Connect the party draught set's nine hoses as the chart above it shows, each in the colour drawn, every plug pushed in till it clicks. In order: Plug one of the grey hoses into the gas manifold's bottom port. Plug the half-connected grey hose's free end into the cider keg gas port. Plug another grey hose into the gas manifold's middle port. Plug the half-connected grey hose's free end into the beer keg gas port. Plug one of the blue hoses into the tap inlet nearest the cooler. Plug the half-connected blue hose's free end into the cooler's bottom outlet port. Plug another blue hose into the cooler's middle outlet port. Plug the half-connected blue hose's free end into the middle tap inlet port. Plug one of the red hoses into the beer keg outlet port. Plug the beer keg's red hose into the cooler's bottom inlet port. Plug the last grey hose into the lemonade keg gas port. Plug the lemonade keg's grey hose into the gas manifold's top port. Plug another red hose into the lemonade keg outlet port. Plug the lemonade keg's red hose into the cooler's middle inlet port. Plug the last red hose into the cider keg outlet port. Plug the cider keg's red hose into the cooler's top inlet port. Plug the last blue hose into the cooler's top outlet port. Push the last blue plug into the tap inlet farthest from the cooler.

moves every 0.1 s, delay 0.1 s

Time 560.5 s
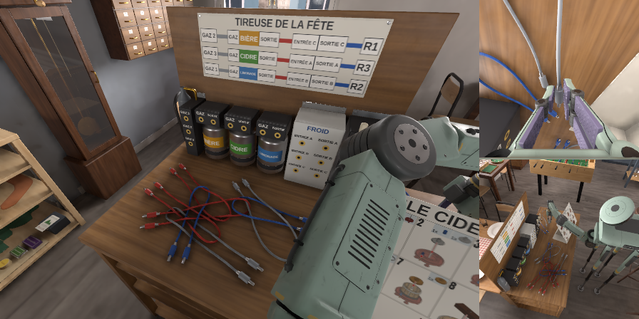C539 R629620332481598507476503403015e552547315

R494471499503525502500e488492504
R493467498504525504500e489492503
R492457498505525505500e490490501
R491447497506527506500e489487499
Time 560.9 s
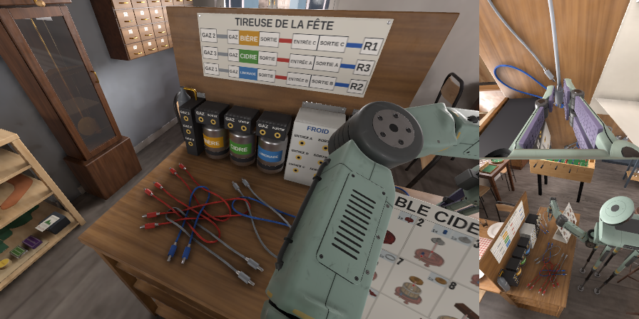C539 R627608332482597519444506417015e547544316

R489442497508530507500e487485498
R487443497510533508500e483482498
R487446497513535508500e479483500
R488449496516536507500e477488504
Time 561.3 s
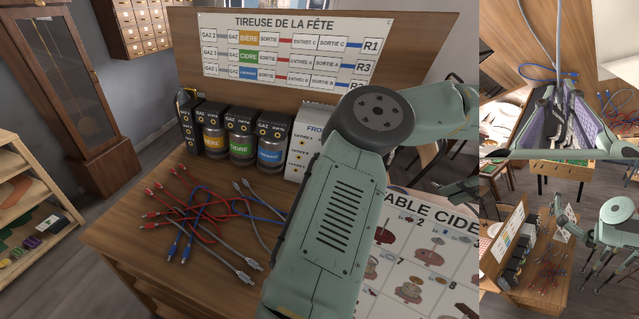C539 R622584330486591538413508451015e539537316

R488451495518535506500e474493506
R488451495520533504500e471491505
R489450495522530503500e469491505
R490448496524528501500e469494506
